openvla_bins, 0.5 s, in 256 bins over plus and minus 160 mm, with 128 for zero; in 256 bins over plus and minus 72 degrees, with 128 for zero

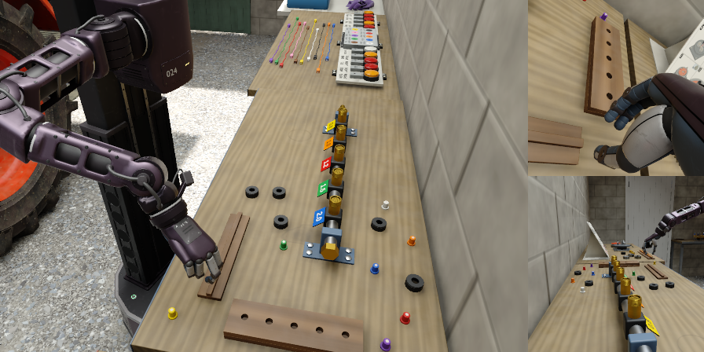R -111 172 725, 0 80 60, 79 37 -49, 25, tips 13 20 105, 20 58 105, 5 58 106, -8 33 55, -18 33 50. Base. Camera 1495, 0 -80 -60

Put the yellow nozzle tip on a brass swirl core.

87 154 115 128 128 128 79 128 128 128 128 128 128 128 128 128 128 128 128 128 128 128 128 128 128
